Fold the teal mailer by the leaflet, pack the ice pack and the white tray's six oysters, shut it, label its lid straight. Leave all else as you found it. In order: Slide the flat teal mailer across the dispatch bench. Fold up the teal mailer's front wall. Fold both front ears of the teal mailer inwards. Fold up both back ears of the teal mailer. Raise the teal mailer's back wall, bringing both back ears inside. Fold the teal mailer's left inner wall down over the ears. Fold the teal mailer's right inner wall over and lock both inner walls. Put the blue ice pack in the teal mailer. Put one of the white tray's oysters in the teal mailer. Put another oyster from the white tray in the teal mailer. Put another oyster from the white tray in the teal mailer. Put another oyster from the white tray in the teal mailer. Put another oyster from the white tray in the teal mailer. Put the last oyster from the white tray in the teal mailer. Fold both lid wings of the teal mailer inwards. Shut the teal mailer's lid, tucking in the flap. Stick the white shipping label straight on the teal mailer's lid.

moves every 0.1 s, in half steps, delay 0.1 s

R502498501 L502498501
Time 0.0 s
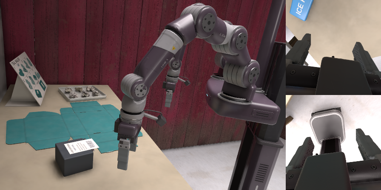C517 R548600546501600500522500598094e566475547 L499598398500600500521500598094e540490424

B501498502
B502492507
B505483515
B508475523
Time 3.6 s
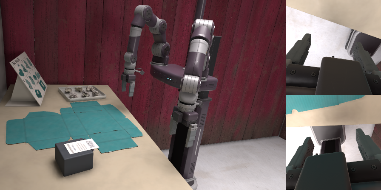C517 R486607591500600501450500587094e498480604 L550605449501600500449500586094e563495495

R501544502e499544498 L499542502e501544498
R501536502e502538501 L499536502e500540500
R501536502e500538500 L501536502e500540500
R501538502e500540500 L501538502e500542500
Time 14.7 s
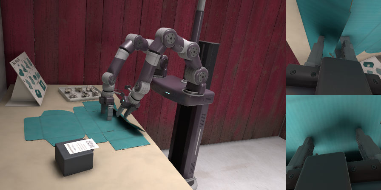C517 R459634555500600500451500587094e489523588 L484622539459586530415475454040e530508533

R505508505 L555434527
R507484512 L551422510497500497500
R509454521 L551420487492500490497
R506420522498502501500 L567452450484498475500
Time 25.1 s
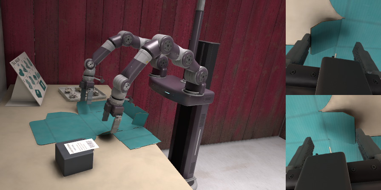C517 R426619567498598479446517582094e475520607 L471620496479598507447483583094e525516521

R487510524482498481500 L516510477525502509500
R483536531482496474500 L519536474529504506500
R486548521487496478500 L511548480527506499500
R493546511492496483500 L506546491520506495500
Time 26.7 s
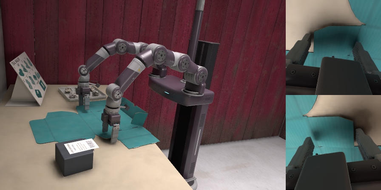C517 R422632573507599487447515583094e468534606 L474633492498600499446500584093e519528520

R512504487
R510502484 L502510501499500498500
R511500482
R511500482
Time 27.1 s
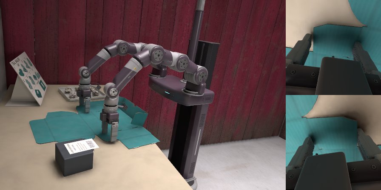C517 R423633572504600494446508584094e469535603 L473633492503599491446510584091e517529523

hold
R509500490
hold
R508496492
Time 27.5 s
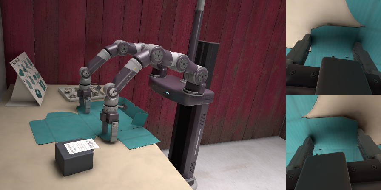C517 R424634571504600494446507584094e470535602 L473633491503599490446510584092e517529523

R509484490492502500500
R511468489487502501500
R512460485485500502500
R513460483482502504500
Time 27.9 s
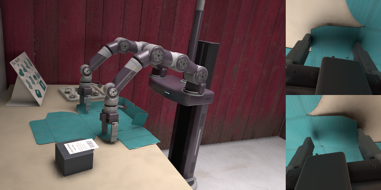C517 R424629570502599489446510584094e471531603 L473633491503599490446510584092e517529523

R515460481482502504500
R515462481483502502500
R506472491484502498500
R493484504486502492500
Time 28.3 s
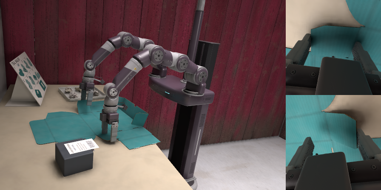C517 R427621566499597478447518583094e474522606 L473633491503600491446509584092e517529523

R480502520481500485500
R475522533479496478500 L503508503502500501500
R482538528482496481500 L506496500522498512500
R492542514489498489500 L508482492544498528500
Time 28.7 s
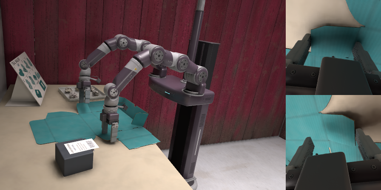C517 R422623571512593465449536578094e468527612 L473633492501600494446505584093e517529523

R500526506493500494500 L506472487554500539500
L505474489552500539500
L502482494532500527500
hold
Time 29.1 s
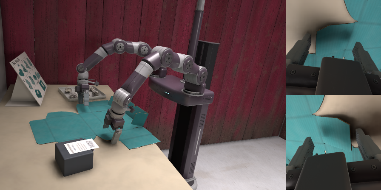C517 R422628572516591461451541577094e465534615 L474629490477593529449463578093e526529510

L499498502503498503500
hold
L502498501500500500500
hold
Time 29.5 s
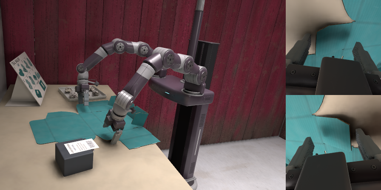C517 R422628572516591461451541577094e465534614 L474629490475591532450460577093e527530508

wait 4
R502498499
hold
hold
hold
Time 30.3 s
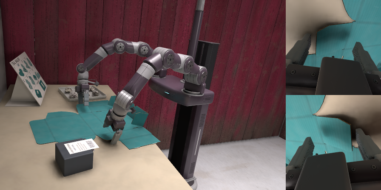C517 R422628572516591461451541577094e465534614 L474629490475591532450460577093e527530508

R508494492 L494492515
R515488481502500501500 L489484526502502501500
R515478481501500502500 L489474526499500502500
R514470485501500502500 L492468523495496505500
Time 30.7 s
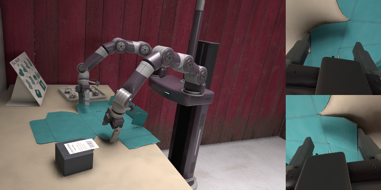C517 R423627569515591462451540577094e466532613 L472626493475591532451459577094e527529509

R515466483501502504500 L489462524490496506500
R515466483502502507500 L487460525490496506500
R516466479502502509500 L484460529491498504500
R517464474502502509497 L482462535491498502492
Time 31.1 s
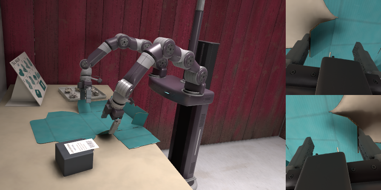C517 R426619565510593464450537578094e470525611 L469619498470592524450463578094e527519515

R520466470500502506500 L479470540
R523472467501500502486 L475482545498500499480
R527486462500500500500 L470506550
R528502458500500500478 L467528553502500501475
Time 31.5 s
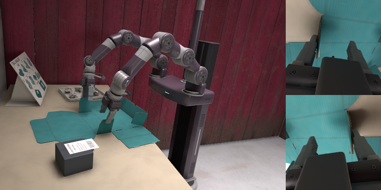C517 R431613558507593465449534579077e475519608 L464614506470593520449466579066e526513522

R531522454 L467546553505502497500
R531536454500500500482 L473556547506504493494
R527548460502498494500 L481556532506504491500
R524552465505496491500 L489550520507506489500
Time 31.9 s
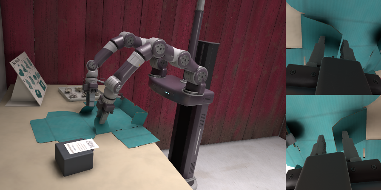C517 R437619548507593465449533579038e478521601 L457624517474594524449466579036e519521527

R519550476507496489500 L495530511504504493500
R514542487507496489500 L501506502
R507524496 L508470492496496507500
R502502501 L516444479492494514500
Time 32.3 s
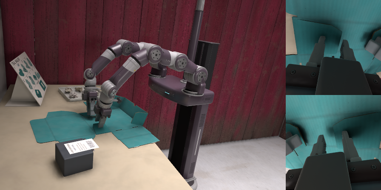C517 R440629544516594471449533580037e476533595 L456629518479594526449466579036e515529527

R498478508494502507500 L527424462485496508500
R491452518491504512500 L535420454482498499500
R480430536496504515500 L543432480478498488500
R470422550504504516500 L545452518477500477512
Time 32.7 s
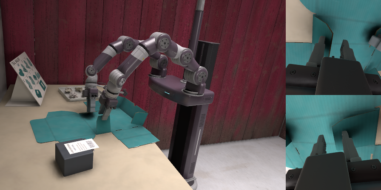C517 R438623546509594467449533579038e477527598 L462614510474595515448473581036e523514527

R459422553518502517500 L541486565480502476500
R452432547530500520504 L536518599487502478520
R441458528534502521500 L535534611491500479500
R437486510532502521519 L535540611493500480520
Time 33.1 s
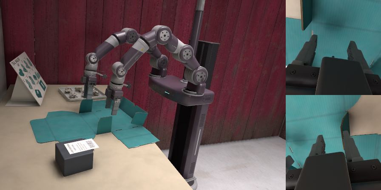C517 R429608556496598481446514583042e480515602 L470613526490599503446492584068e524506539

R460500504521500514500 L530556595496502484500
R487498503 L525570571498502491506
L519570546501500496500
R502496501 L513562528
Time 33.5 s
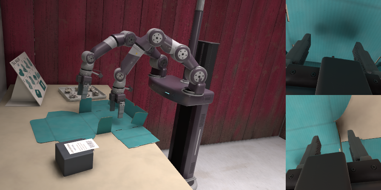C517 R422607557488599493446500584061e479520599 L476626545500600499446501584094e518510551

L507550512
L503536503
L500518500
hold
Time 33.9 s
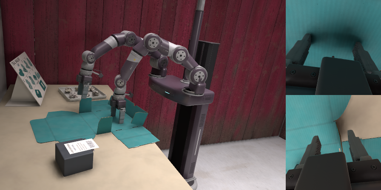C517 R422607557488599493446500584061e479519599 L477634547500600500446500584094e514517552

hold
hold
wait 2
R501500498
hold
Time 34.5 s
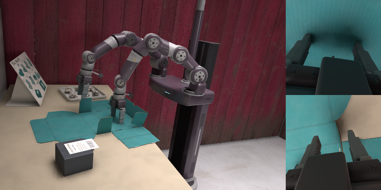C517 R422607557488599493446499584061e479520599 L477634547500600500446500584094e514517552

hold
hold
R498522506500500500496 L500512500
R497546512500502500492 L500510500
